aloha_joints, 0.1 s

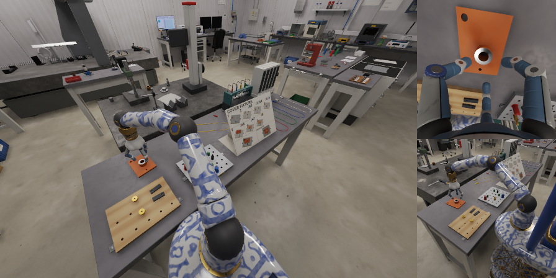R joints 17 56 52 66 -42 76 136, 635 82 78, -1 1 -100, -27 -96 -1, 62, tips 0 -39 147, 33 19 146, -34 19 146. Torso joints 525. Base. Camera 6 100 685, 57 -45 -68, -62 -79 0
[0.304, 0.980, 0.899, 1.156, -0.726, 1.321, 2.372, 0.43, 0.000, -0.039, 0.147, 0.033, 0.019, 0.146, -0.034, 0.019, 0.146, 0.525, 0.000, 0.000, 0.000]

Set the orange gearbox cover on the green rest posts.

[0.260, 1.031, 0.876, 1.108, -0.746, 1.298, 2.348, 0.44, 0.000, -0.040, 0.147, 0.034, 0.019, 0.146, -0.033, 0.020, 0.146, 0.525, 0.000, 0.000, 0.000]
